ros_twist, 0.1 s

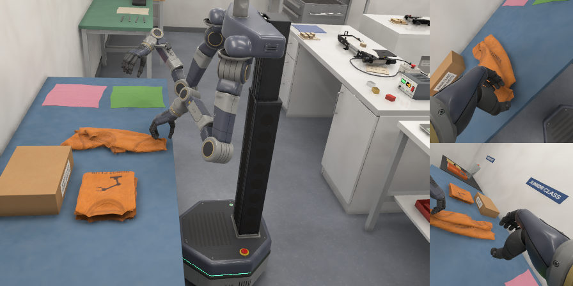R 455 -245 1034, 29 41 -87, 50 71 50, 62, tips 15 9 124, 21 85 126, 4 86 125, -12 86 122, -28 88 109. L 328 27 853, 0 0 -100, -97 26 0, 40, tips 15 -18 124, 21 -74 125, 4 -73 125, -12 -73 122, -28 -75 109. Base. Camera 384 1517 1727, -16 -84 -52, -99 15 7

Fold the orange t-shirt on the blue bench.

right_twist: {linear: {x: 0.000, y: 0.000, z: 0.000}, angular: {x: 0.00, y: 0.00, z: 0.00}}
right_gripper: {position: 0.062}
right_thumb: {thumb_x: 0.000, thumb_y: 0.000, thumb_z: 0.000}
right_index: {index_x: 0.000, index_y: 0.000, index_z: 0.000}
right_middle: {middle_x: 0.000, middle_y: 0.000, middle_z: 0.000}
right_ring: {ring_x: 0.000, ring_y: 0.000, ring_z: 0.000}
right_little: {little_x: 0.000, little_y: 0.000, little_z: 0.000}
left_twist: {linear: {x: 0.000, y: 0.000, z: 0.000}, angular: {x: 0.00, y: 0.00, z: 0.00}}
left_gripper: {position: 0.037}
left_thumb: {thumb_x: 0.000, thumb_y: 0.000, thumb_z: 0.000}
left_index: {index_x: 0.000, index_y: 0.000, index_z: 0.000}
left_middle: {middle_x: 0.000, middle_y: 0.000, middle_z: 0.000}
left_ring: {ring_x: 0.000, ring_y: 0.000, ring_z: 0.000}
left_little: {little_x: 0.000, little_y: 0.000, little_z: 0.000}
cmd_vel: {linear: {x: 0.000, y: 0.000}, angular: {z: 0.00}}
